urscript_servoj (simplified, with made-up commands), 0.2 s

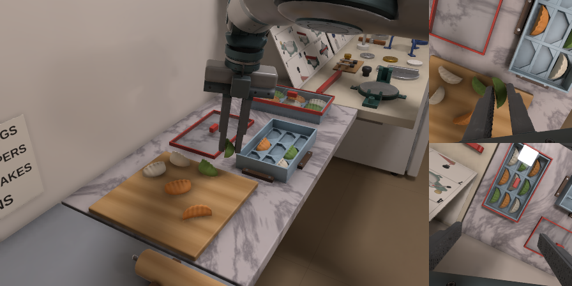R joints 103 57 -91 94 -82 99 -143, 611 -409 225, 0 0 -100, 0 100 0, 128. L joints 101 10 -112 90 -85 70 -2, 633 -18 75, 10 2 -99, -98 -17 -11, 21. Torso joints 654. Camera 533 654 473, 17 -85 -50, -98 -19 0
right: servoj([1.8019, 0.9993, -1.5932, 1.6401, -1.4351, 1.7324, -2.4913])
right: rq_move(0)
left: servoj([1.7626, 0.1700, -1.9460, 1.5630, -1.4841, 1.2263, -0.0389])
left: rq_move(214)
set_torso([0.654])

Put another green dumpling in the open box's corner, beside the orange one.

left: servoj([1.7553, 0.1329, -1.9291, 1.6656, -1.5502, 1.1863, -0.2366])
left: rq_move(215)
